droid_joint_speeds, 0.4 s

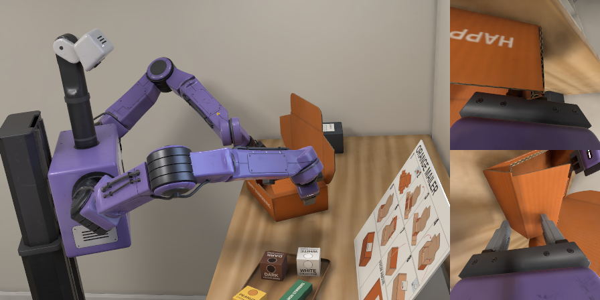R joints 134 42 35 87 8 -56 13, 600 -169 83, 22 72 -66, -9 69 72, 63. L joints 130 18 53 103 -74 -71 109, 569 70 27, 56 11 -82, -12 99 5, 14. Torso joints 567. Base. Camera 204 -1480 742, 14 92 -36, 98 -18 -10

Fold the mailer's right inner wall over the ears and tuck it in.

[0.06, -0.09, -0.04, 0.04, -0.07, 0.06, 0.05, 0.32, 0.00, 0.00, 0.00, 0.00, 0.00, 0.00, 0.01, 0.95, 0.000, 0.000, 0.000, 0.000]
